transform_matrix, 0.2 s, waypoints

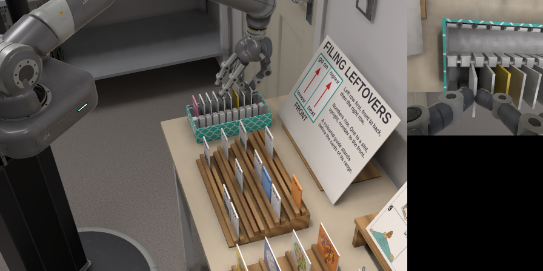R 345 614 897, -7 -10 -99, -66 -74 12, 0, tips 0 -13 175, 30 103 174, 0 9 177, -30 94 176. Base. Camera 1039 -619 1946, -43 61 -67, 84 54 -5
matrix: 0.751 -0.657 -0.071 0.345 -0.660 -0.745 -0.097 0.614 0.011 0.120 -0.993 0.897; gripper: 0.000; thumb: 0.000 -0.013 0.175; index: 0.030 0.103 0.174; middle: 0.000 0.009 0.177; ring: -0.030 0.094 0.176
base: 0.000 0.000 0.000

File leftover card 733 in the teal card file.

matrix: 0.751 -0.657 -0.070 0.346 -0.660 -0.747 -0.081 0.614 0.001 0.107 -0.994 0.888; thumb: 0.000 -0.005 0.172; index: 0.030 0.108 0.170; middle: 0.000 -0.003 0.172
base: 0.000 0.000 -0.001
